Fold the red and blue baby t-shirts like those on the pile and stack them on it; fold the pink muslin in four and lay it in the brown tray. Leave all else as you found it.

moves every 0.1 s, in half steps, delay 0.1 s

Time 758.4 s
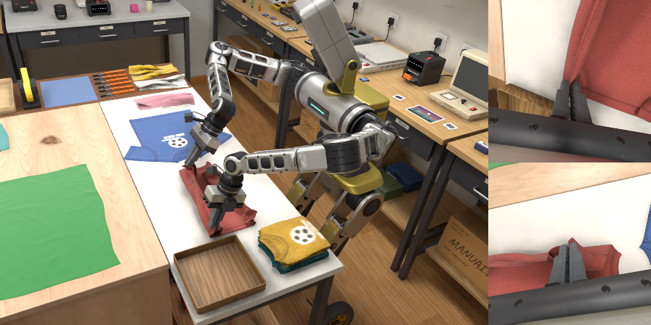C536 R465710528448581473453499588003e482649613 L488725475468593483584536541004e565644455

R532536516495506508500 L505508503492500516500e513510487
R531530515495502508500 L505506503493500515500e512510489
R528530516497500508500 L505506503494500513500
R527528513497500508500 L506504502494500513500e508516491
R524526511496500507500 L506506502495500511500
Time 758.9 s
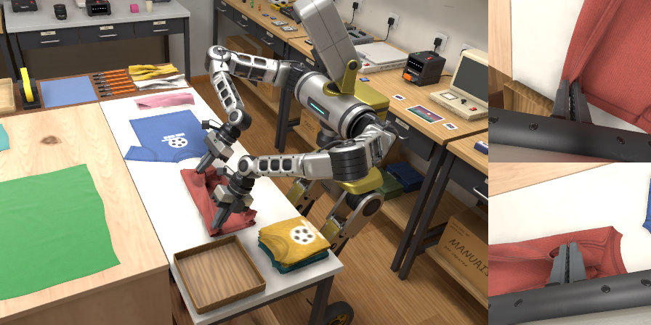C536 R473718532440575471455499589003e482653612 L490726476455586478578550538004e568647452

R521524511497500505500 L503506502496500509500
R517520511498500506500 L503504502495500508500
R516518508498500506500e498506492 L503504502496500507500
R509510504
hold
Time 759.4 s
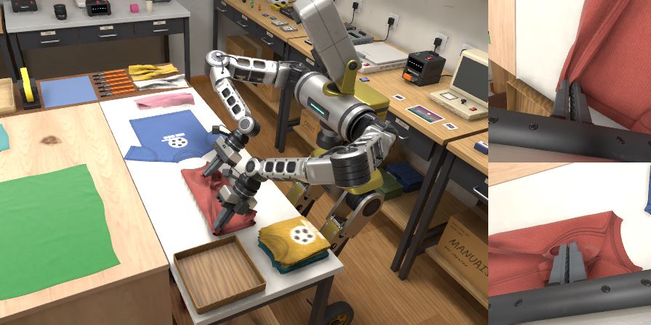C536 R478723535437571469455499589003e481656610 L491727476449582475574557536004e569649451

hold
hold
R495490497501500498500
R489478495502500494500
R484470495503498492500 L498498499
R483470494504498493500 L498496499501500498500
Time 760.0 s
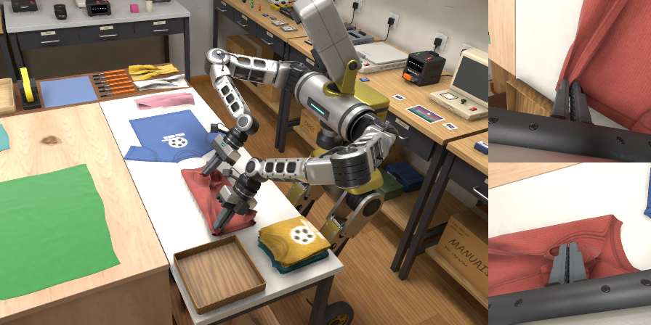C536 R476720534439573470455500589003e481655611 L491727476449582475574557536004e569649451

R482470491504498493500 L498496499
R480470490504498491500 L498498499501500498500
R478472490504498491500 L497496498501500498500
R475476491504498491500 L497496498501500498500
R473478487504498491500 L498496499501500498500
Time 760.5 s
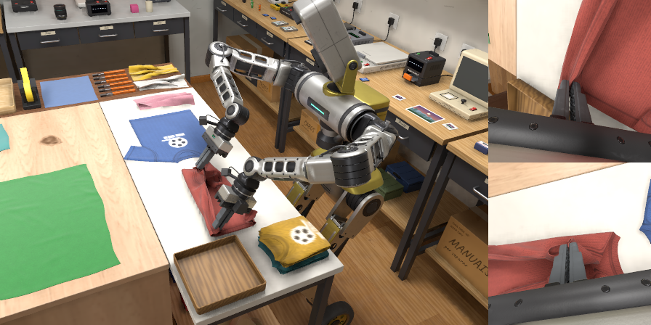C536 R470712531447580471453500588003e482649614 L490726476451584476575555537004e569648451

R471482486506498490500 L498496499501500498500
R469488485506498490500 L497496498501500498500
R466494486505498489500 L497496498502500497500
R460504484505496489500 L497494498
R455510481508496488500 L497494498502498497500
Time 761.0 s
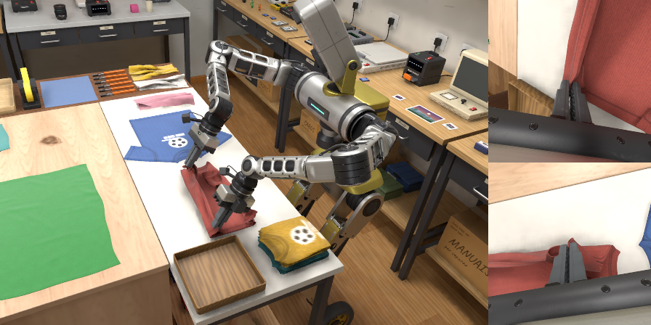C536 R462709528455585474451501587003e483648613 L489725476452585477576553537004e569647452

R455516478508496488500 L497494498
R458516480506496490500 L497496498501500498500
R476510489506498490500 L499496497
R497500498505502492500 L501496498
R520490510504504493500 L504496500499500502500
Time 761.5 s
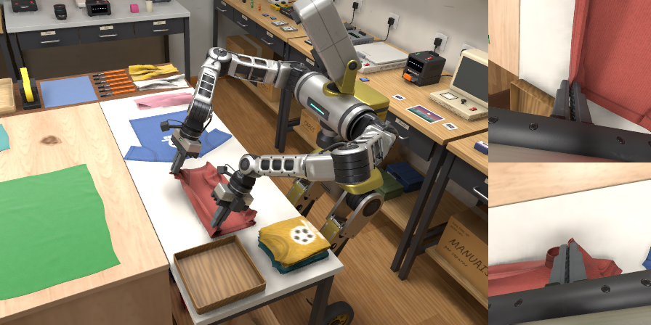C536 R453712524465591479449500586003e482651606 L489724475454586478577551538004e569646452

R535484520503506495500 L506496502498500503500
R539492520503506495500 L508498503497500505500
R536506518503504495500 L508502503497500505500
R531522515503504495500e500498507 L506504502498500503500
R529530514502504494500e500502504 L508504503498500503500
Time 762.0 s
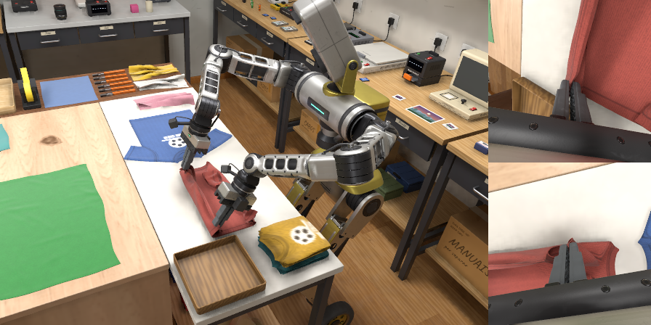C536 R462711528469593483452500588003e482649608 L490723476451584476575555537004e570646451

R526532512502504494500 L508506503
R523532512503504495500 L508506503498500503500
R518532509503504495500 L508506503
R517530506503502495500 L508506503499500502500
R514528504503502495500 L507506504499500502500
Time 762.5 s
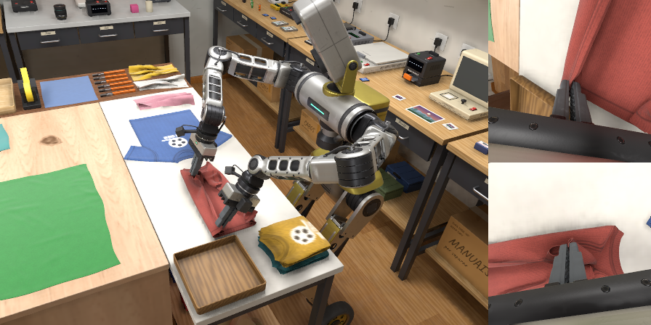C536 R468721531473595486455500589003e482652609 L493725476449582475574557536004e571648450

R511526505503500495500 L507506504
R509524504502500494500 L508506503499500502500
R506520502500500496500 L508506503
R503512502 L505504503499500502500
R502504501501500498500
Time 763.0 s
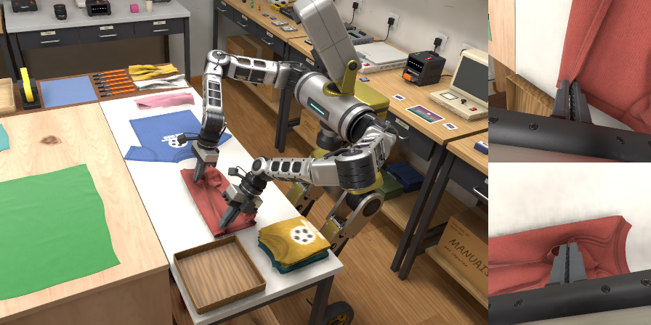C536 R470726532477597488456501590003e481655608 L494726477448581474573559536004e572649450

hold
hold
R500500500500500500510 L500500500500500500504
R498500499500500500507
R498500499500500500505 L500500500500500500506
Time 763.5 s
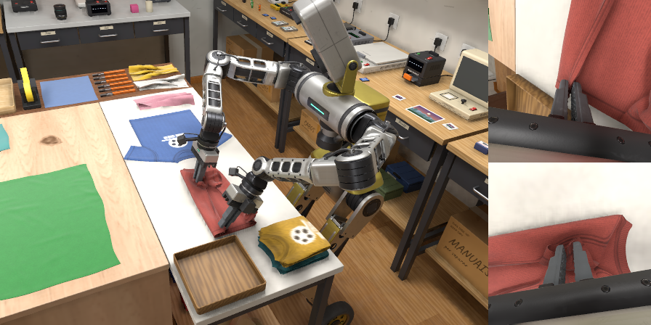C536 R470726532478597488455501590013e481655608 L494726477447581474572559536007e572649450

hold
hold
hold
R500498500500500500510 L500500500500500500508
hold
R500498500500500500503 L502500501
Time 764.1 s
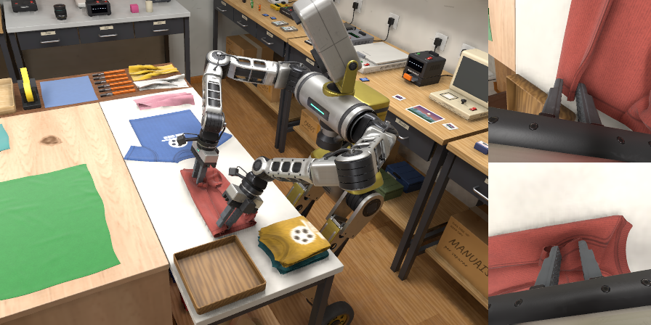C536 R470726532478597488456501590028e481655608 L494726477447581474573559536021e572649450

R500496500 L503496502
R500490500 L506492502500500500504
R500482500 L511486505
R500474500 L515480507
R502472501 L516478508e513478499
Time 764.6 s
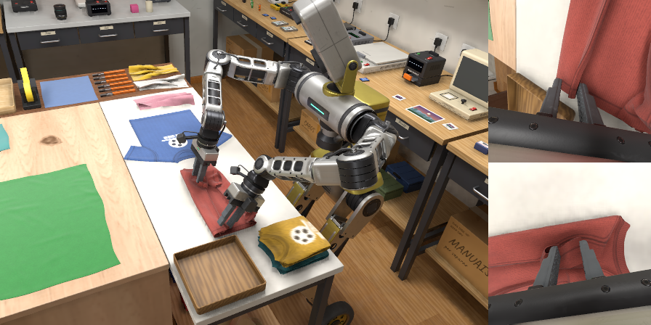C536 R470723532478597488456501590031e482653608 L496724478447581474573559536025e574647449

R502472501 L518478509502500497500e512478500
R503474502504500493500 L517480511506500487500
R507478504507500485500 L517482511512500477503
R512480508509500482500 L515482510515500474500
R518480509509500482500 L516482512513500473500
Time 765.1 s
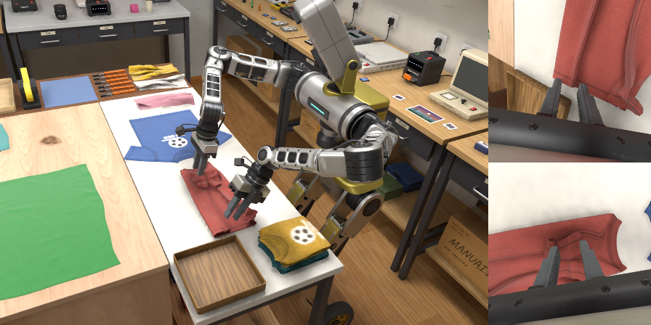C536 R471716532484598491456501590031e482651608 L501719481457588479579548539028e576642450

R521480511510500485500 L516482515513500473500
R522482514510500485500 L516484515515500474500
R526484515508500484500 L515484517513500475500
R528486516508500484500 L515486517512500474500
R529486518508500484500 L515486517512500477503
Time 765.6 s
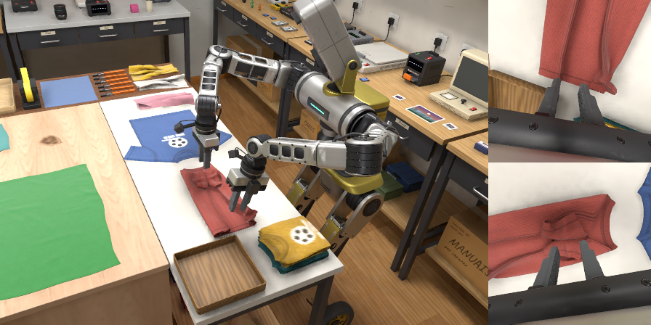C536 R477712535498600499456500590031e482650608 L505714484477597489587525543028e574640452

R525488516507500485500 L514488516511500479500
R517492511 L509492508506500487500
hold
L500500500
hold
